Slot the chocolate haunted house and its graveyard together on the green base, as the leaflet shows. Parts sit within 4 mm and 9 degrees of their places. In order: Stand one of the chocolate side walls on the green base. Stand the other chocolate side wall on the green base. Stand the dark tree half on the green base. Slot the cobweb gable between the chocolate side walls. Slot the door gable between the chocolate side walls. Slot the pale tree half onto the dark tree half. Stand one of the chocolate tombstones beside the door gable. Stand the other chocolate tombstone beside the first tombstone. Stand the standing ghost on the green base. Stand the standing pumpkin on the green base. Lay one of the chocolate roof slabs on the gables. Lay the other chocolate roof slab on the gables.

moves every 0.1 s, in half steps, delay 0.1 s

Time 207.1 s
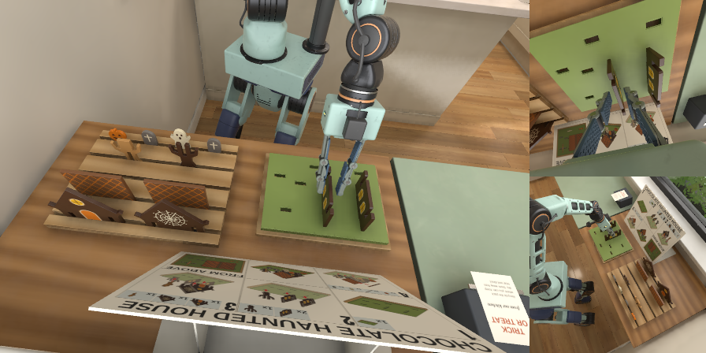C555 R541613326496593464599500490030e509495412

R453460512503536499500
R436472517500536500500
R428482522500538500500
R426488521502538501500
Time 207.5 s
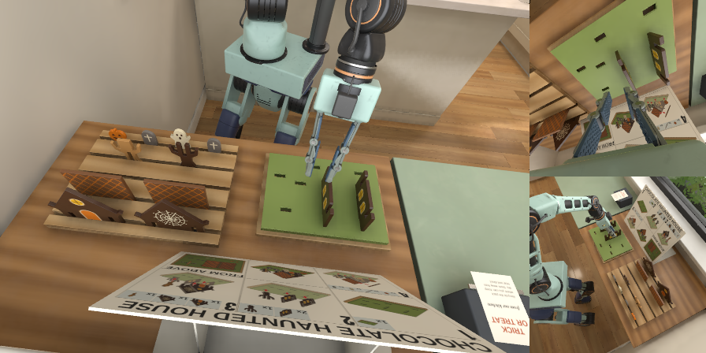C555 R532604329489593466594499466030e508492420

R427490520502538501500
R426492521502538501500
R428494520500536500500
R426496521500536500500
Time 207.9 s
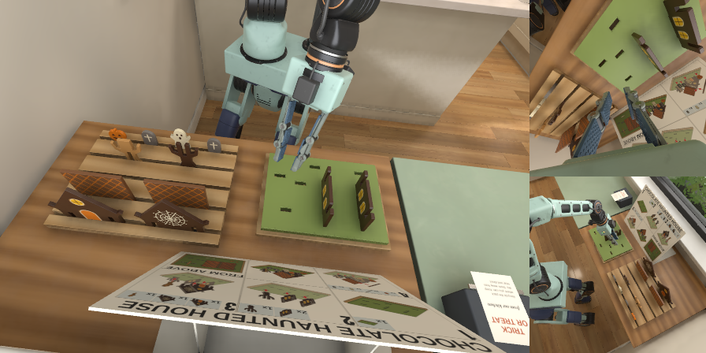C555 R515601334480594471580499440030e507490425

R426496521502536501500
R428496522502538501500
R426498521502538501500
R426498521500538500500
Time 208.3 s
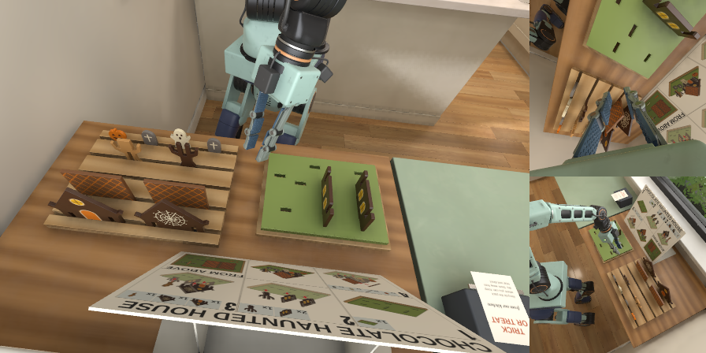C555 R497600340473594480557499418030e505489428

R427498520500536500500
R426500521502536501500
R428502522502538501500
R428504520500538500500
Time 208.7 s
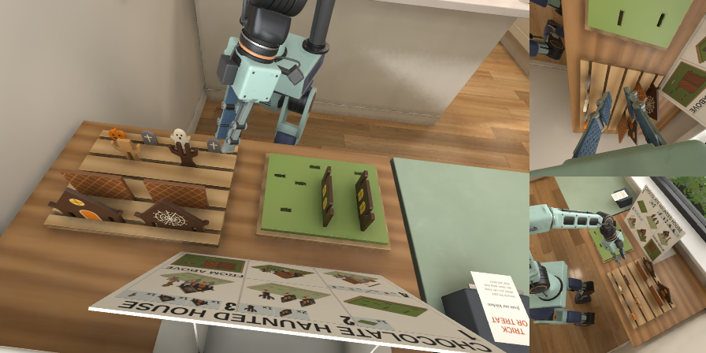C555 R480600345469594488532499405030e502490428

R434508518500536500500
R442512517502536501500
R457516512502538501500
R472518507502534501500
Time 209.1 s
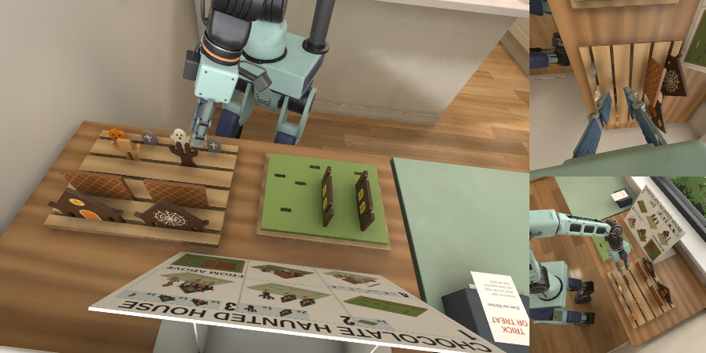C555 R467602349468595498503499400030e500491423

R486512503499522502500
hold
hold
R500500500
